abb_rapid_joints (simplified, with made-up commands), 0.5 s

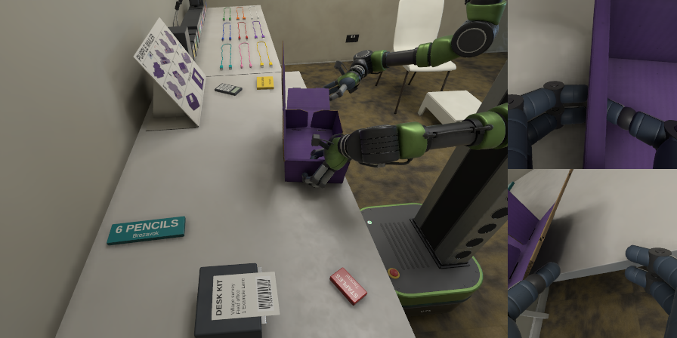R joints 44 -16 86 81 -92 15, 439 -276 34, 85 22 -48, 4 -94 -35, 64, tips 0 -41 140, 12 40 142, -12 40 142. L joints -2 2 83 52 -65 53, 585 113 22, 60 -12 -79, -18 -98 2, 5, tips 0 11 128, 12 -11 130, -12 -10 129. Torso joints 748. Base. Camera 754 655 571, -4 -73 -68, -100 8 -3
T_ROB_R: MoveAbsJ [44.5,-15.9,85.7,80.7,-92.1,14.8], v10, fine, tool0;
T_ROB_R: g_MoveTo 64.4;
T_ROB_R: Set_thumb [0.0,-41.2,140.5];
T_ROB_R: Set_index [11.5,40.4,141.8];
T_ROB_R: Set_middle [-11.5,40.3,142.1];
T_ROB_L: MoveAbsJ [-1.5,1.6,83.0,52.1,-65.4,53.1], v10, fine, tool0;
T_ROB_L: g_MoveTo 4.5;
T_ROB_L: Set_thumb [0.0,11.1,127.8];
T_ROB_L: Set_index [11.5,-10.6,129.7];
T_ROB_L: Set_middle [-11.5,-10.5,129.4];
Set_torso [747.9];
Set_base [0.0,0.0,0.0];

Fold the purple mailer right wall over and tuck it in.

T_ROB_R: MoveAbsJ [33.8,-12.1,86.8,90.9,-91.2,37.8], v150, fine, tool0;
T_ROB_R: g_MoveTo 65.2;
T_ROB_R: Set_thumb [0.0,-42.2,141.5];
T_ROB_R: Set_index [11.5,40.3,141.4];
T_ROB_R: Set_middle [-11.5,40.2,141.4];
T_ROB_L: MoveAbsJ [-1.7,1.4,81.1,53.2,-63.6,50.7], v20, fine, tool0;
T_ROB_L: g_MoveTo 0.0;
T_ROB_L: Set_thumb [0.0,5.1,125.0];
T_ROB_L: Set_index [11.5,-5.0,127.7];
T_ROB_L: Set_middle [-11.5,-6.3,127.7];
Set_torso [747.1];
Set_base [-0.1,-0.1,0.0];
